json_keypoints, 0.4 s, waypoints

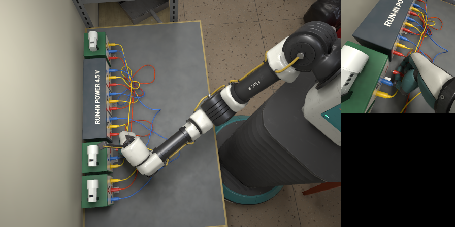R 510 -439 35, 48 -1 -88, -63 -69 -34, 0, tips 18 36 107, 18 56 109, 7 46 62, -10 43 56, -22 42 51. Base. Camera 484 -182 1094, -20 -20 -96, -71 71 0
{"arm": {"points": [451.7, -437.8, 140.1, 515.9, -431.7, 38.3, 503.2, -445.6, 31.5], "thumb": [17.6, 36.1, 106.6], "index": [18.4, 56.2, 108.6], "middle": [6.7, 45.6, 61.9], "ring": [-9.7, 43.4, 55.7], "little": [-21.8, 41.5, 50.6]}, "base": [0.0, 0.0, 0.000]}

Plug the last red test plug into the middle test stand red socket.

{"arm": {"points": [456.6, -443.3, 142.0, 519.2, -434.7, 39.5, 506.1, -449.1, 32.4], "thumb": [19.5, 49.4, 99.0], "index": [21.4, 42.5, 100.3], "middle": [6.7, 45.6, 61.5], "ring": [-10.2, 43.6, 54.9], "little": [-21.7, 42.0, 50.2]}, "base": [0.3, -0.1, 0.001]}
